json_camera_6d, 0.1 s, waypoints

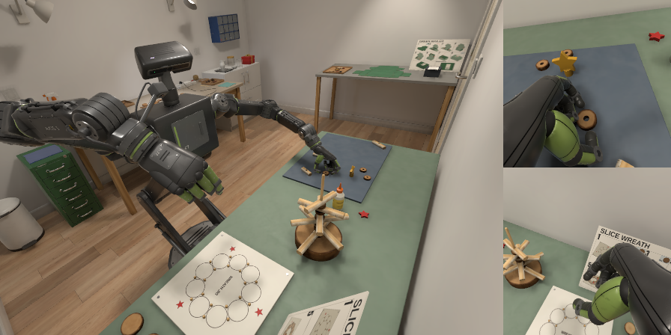R -87 40 489, 35 55 76, 80 25 -54, 18, tips 15 23 124, 15 70 125, 6 43 75, -10 40 66, -21 39 60. L 344 35 1104, -5 99 13, -95 -9 31, 23, tips 17 -20 106, 16 -74 107, 6 -44 74, -10 -40 66, -21 -39 60. Base. Camera 671, -9 -83 -55
{"right": {"position": [-0.087, 0.040, 0.489], "rotation": [0.492, -0.798, 0.348, 0.799, 0.255, -0.544], "gripper": 0.018, "thumb": [0.015, 0.023, 0.124], "index": [0.015, 0.070, 0.125], "middle": [0.006, 0.043, 0.075], "ring": [-0.010, 0.040, 0.066], "little": [-0.021, 0.039, 0.060]}, "left": {"position": [0.344, 0.035, 1.104], "rotation": [-0.316, 0.103, -0.943, -0.947, -0.091, 0.307], "gripper": 0.023, "thumb": [0.017, -0.020, 0.106], "index": [0.016, -0.074, 0.107], "middle": [0.006, -0.044, 0.074], "ring": [-0.010, -0.040, 0.066], "little": [-0.021, -0.039, 0.060]}, "base": [0.000, 0.000, 0.000]}

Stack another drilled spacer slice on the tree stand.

{"right": {"position": [-0.087, 0.040, 0.489], "rotation": [0.486, -0.803, 0.346, 0.801, 0.251, -0.543], "gripper": 0.018, "thumb": [0.015, 0.024, 0.124], "index": [0.015, 0.070, 0.125], "middle": [0.006, 0.043, 0.074], "ring": [-0.010, 0.040, 0.066], "little": [-0.021, 0.039, 0.060]}, "left": {"position": [0.343, 0.037, 1.105], "rotation": [-0.316, 0.108, -0.943, -0.947, -0.092, 0.307], "gripper": 0.018, "thumb": [0.018, -0.025, 0.106], "index": [0.017, -0.069, 0.107], "middle": [0.006, -0.044, 0.075], "ring": [-0.010, -0.040, 0.067], "little": [-0.021, -0.039, 0.060]}, "base": [0.000, 0.000, 0.001]}
